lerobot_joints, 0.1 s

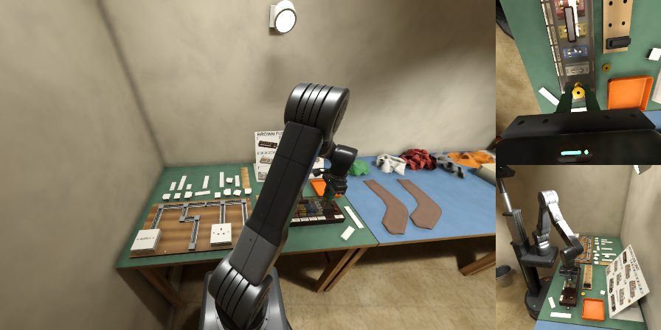R joints 43 42 81 0 58 -132, 403 -406 126, 0 0 -100, 100 -1 0, 22. Torso joints 469. Base. Camera -82 -8 704, 79 -6 -61, -7 -100 0
{"j1.pos": 42.6, "j2.pos": 41.5, "j3.pos": 80.8, "j4.pos": -0.3, "j5.pos": 57.7, "j6.pos": -131.9, "grip.pos": 20, "t1.pos": 469.3, "forward.pos": 0.0, "left.pos": 0.0, "turn_left.pos": 0.0}

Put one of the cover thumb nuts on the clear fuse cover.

{"j1.pos": 42.5, "j2.pos": 42.1, "j3.pos": 81.0, "j4.pos": -0.3, "j5.pos": 56.9, "j6.pos": -131.9, "grip.pos": 12, "t1.pos": 469.3, "forward.pos": 0.0, "left.pos": 0.1, "turn_left.pos": 0.0}
